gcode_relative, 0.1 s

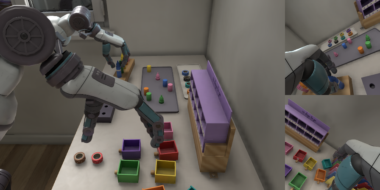R 684 -154 229, 0 0 -100, 100 0 0, 119, tips 21 -14 152, 30 130 154, 6 130 155. L 594 457 107, 6 5 -100, -97 -22 -7, 24, tips 21 -35 153, 34 -80 155, 9 -80 155. Base. Camera 752 -498 554, -4 83 -55, 100 2 -4

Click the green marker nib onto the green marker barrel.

T2 G91 G1 X10.6 Y-9.5 Z3.4 A0.0 B0.0 C0.0 S34.0
T2 M100 (middle) 0.0 -1.1 0.2
